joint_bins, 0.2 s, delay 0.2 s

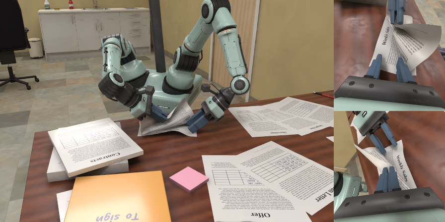R joints -37 69 -13 44 38 85 101, 324 245 55, -55 54 -64, 83 33 -44, 5. L joints 30 18 -20 111 52 64 31, 273 339 19, 36 -65 -67, -87 -49 0, 40. Torso joints 213. Camera 1157 664 472, -83 -40 -39, -43 90 0

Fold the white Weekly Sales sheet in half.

129 133 128 123 128 128 128 0 128 128 128 128 128 128 128 108 128
